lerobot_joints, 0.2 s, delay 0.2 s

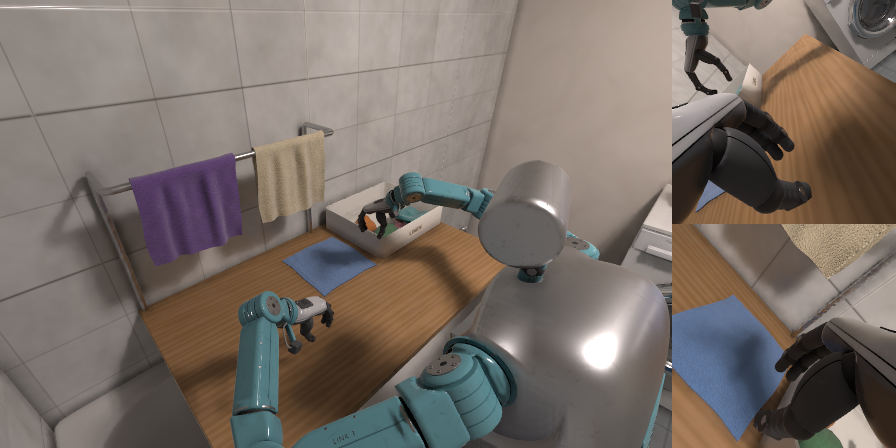R joints 100 35 -70 100 56 -84 53, 624 -131 173, 7 1 -100, 99 14 7, 47, tips 15 16 124, 22 77 125, 4 78 125. L joints 63 64 -41 109 114 -70 -48, 472 221 102, 3 -23 -97, -12 97 -23, 37, tips 15 -21 124, 21 -73 125, 4 -73 125. Torso joints 185. Base. Camera 4 574 762, 64 -57 -51, -67 -74 -1
{"right_j1.pos": 99.8, "right_j2.pos": 34.6, "right_j3.pos": -69.5, "right_j4.pos": 100.1, "right_j5.pos": 56.1, "right_j6.pos": -83.8, "right_j7.pos": 52.7, "right_grip.pos": 49, "right_thumb_x.pos": 15.2, "right_thumb_y.pos": 16.2, "right_thumb_z.pos": 124.3, "right_index_x.pos": 21.6, "right_index_y.pos": 77.5, "right_index_z.pos": 125.1, "right_middle_x.pos": 3.9, "right_middle_y.pos": 78.1, "right_middle_z.pos": 125.4, "left_j1.pos": 63.1, "left_j2.pos": 64.0, "left_j3.pos": -41.1, "left_j4.pos": 109.2, "left_j5.pos": 113.7, "left_j6.pos": -70.3, "left_j7.pos": -48.3, "left_grip.pos": 39, "left_thumb_x.pos": 14.8, "left_thumb_y.pos": -20.8, "left_thumb_z.pos": 124.4, "left_index_x.pos": 21.2, "left_index_y.pos": -72.8, "left_index_z.pos": 125.5, "left_middle_x.pos": 4.0, "left_middle_y.pos": -73.4, "left_middle_z.pos": 124.9, "t1.pos": 185.0, "forward.pos": 0.0, "left.pos": 0.0, "turn_left.pos": 0.0}

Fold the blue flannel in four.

{"right_j1.pos": 97.1, "right_j2.pos": 34.1, "right_j3.pos": -70.4, "right_j4.pos": 97.2, "right_j5.pos": 54.4, "right_j6.pos": -80.4, "right_j7.pos": 50.8, "right_grip.pos": 50, "right_thumb_x.pos": 15.3, "right_thumb_y.pos": 15.7, "right_thumb_z.pos": 124.3, "right_index_x.pos": 21.6, "right_index_y.pos": 78.2, "right_index_z.pos": 125.2, "right_middle_x.pos": 3.9, "right_middle_y.pos": 78.6, "right_middle_z.pos": 125.4, "left_j1.pos": 69.7, "left_j2.pos": 55.2, "left_j3.pos": -47.2, "left_j4.pos": 109.2, "left_j5.pos": 96.0, "left_j6.pos": -65.4, "left_j7.pos": -26.1, "left_grip.pos": 50, "left_thumb_x.pos": 14.9, "left_thumb_y.pos": -15.2, "left_thumb_z.pos": 124.3, "left_index_x.pos": 21.2, "left_index_y.pos": -78.4, "left_index_z.pos": 125.4, "left_middle_x.pos": 4.0, "left_middle_y.pos": -78.9, "left_middle_z.pos": 124.9, "t1.pos": 185.0, "forward.pos": 0.0, "left.pos": -0.1, "turn_left.pos": 0.0}
